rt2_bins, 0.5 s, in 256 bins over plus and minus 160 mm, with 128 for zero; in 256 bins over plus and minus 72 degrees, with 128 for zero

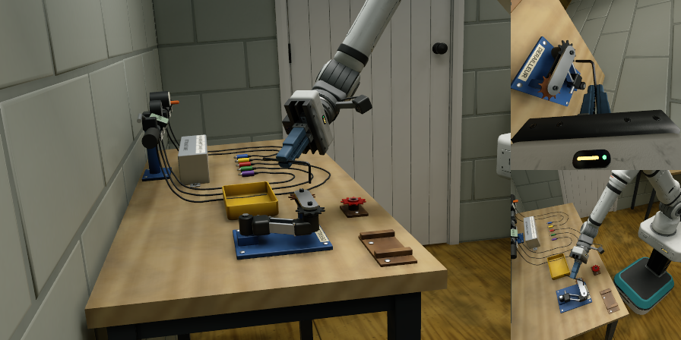R 728 3 138, 74 48 -47, 40 24 88, 3. Camera 1099 828 352, -35 -91 -25, -93 37 -7

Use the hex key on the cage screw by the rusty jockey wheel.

0 101 97 117 127 131 101 255
